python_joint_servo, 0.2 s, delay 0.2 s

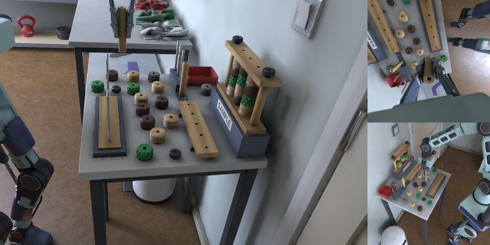R joints 9 20 41 110 -17 54 -73, 426 188 245, 1 0 -100, -92 -39 -1, 21. Torso joints 417. Camera 726 -631 541, -9 82 -57, 98 19 11
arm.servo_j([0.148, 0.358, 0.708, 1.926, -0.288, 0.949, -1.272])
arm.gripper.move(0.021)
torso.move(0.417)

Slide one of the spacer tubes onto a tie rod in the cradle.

arm.servo_j([0.194, 0.271, 0.738, 1.998, -0.222, 0.954, -1.314])
arm.gripper.move(0.010)
